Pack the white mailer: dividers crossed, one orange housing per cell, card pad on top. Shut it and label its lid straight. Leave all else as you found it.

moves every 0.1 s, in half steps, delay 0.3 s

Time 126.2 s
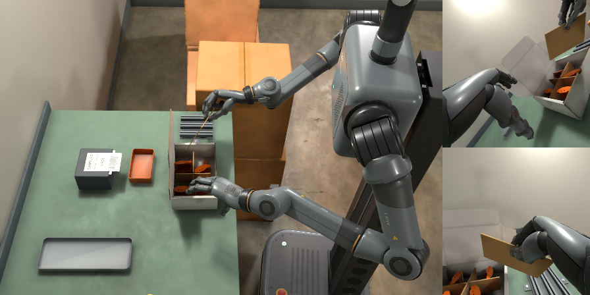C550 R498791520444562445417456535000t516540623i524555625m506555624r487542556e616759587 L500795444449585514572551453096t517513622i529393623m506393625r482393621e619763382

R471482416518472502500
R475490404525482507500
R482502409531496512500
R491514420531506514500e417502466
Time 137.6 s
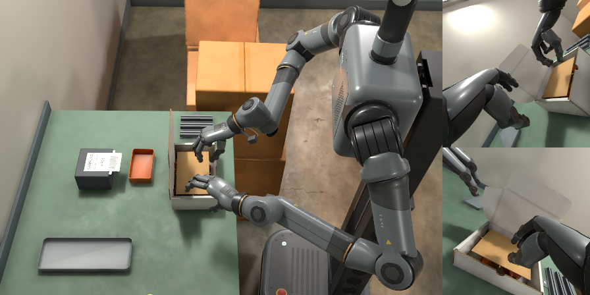C550 R497800489479596482402478500020t517529624i525566625m506565625r487541566e575760577 L495794444443579520553555435067t517492624i528409625m506408625r483409621e608756371

R464412516513506493500e445466490 L478500501488530515500t500494500i500499500m500499500
R460412515513504493500e445462488 L478498501488530515500t499501500i500501500m500501500r500502500
R456414517515502494500e443456485 L478496499488530515500t500501500i500502500m500501500r500503500
R452420519515500492500 L480496498488530515500t500498500i499506500m500504500r500503500
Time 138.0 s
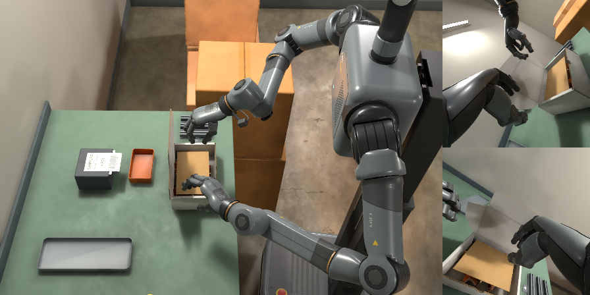C550 R490781493483598491402483504020t517529624i525565625m506565625r487541566e564753576 L490794444439574528529554421048t517485624i527421625m506420625r484419621e595748363

R439434519512496487500 L484496496486532513500t500499500i500503500m500503500
R429450518508492485500 L486494496486532513500t500496500m500501500
R440476515502492484500 L488494497488530513500t499500500m500501500
R458498511498494486500 L488496497488532513500
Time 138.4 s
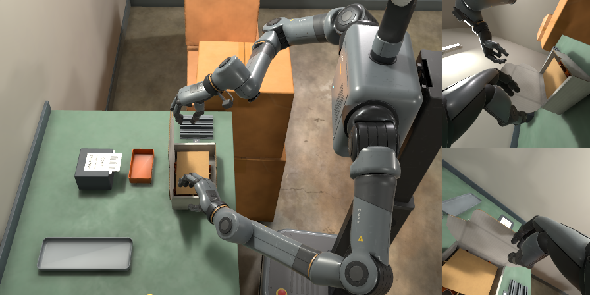C550 R479764497490599501401490502020t517529624i525565625m506565625r487541566e552743573 L485793444438570535503547412045t517484624i526423625m506421625r485422621e582740359

R481504508497498492500 L490496497488532513500t500501500
R494500503 L490496497488532513500
L490496497490532513500
L491496495490532513500
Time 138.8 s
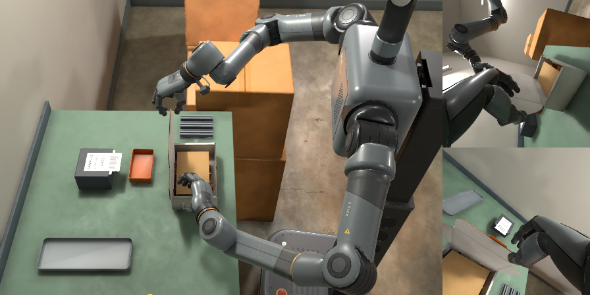C550 R470761500500600501400500497020t517529624i525565625m506565625r487541566e548739570 L483792444440567544478538410044t516484624i526423625m506422625r485422621e572733359

L491496495488530513500
L488496497488530515500
L488496497488532515500
L490498497488532513500
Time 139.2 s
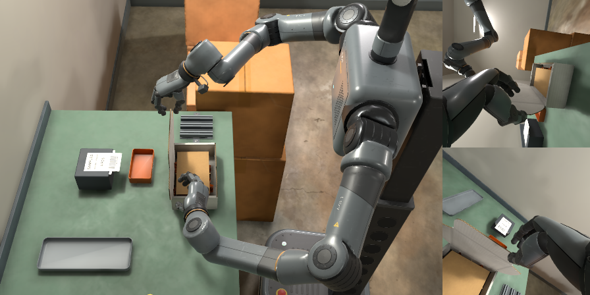C550 R469761500500600501400500497020t517529624i525565625m506565625r487541566e548739570 L481791443445565552453528416045t517484624i526423625m506422625r485422621e564731361

L490498499490532513500
L490496499490532513500
L492496499488530513500
L492498497488528513500
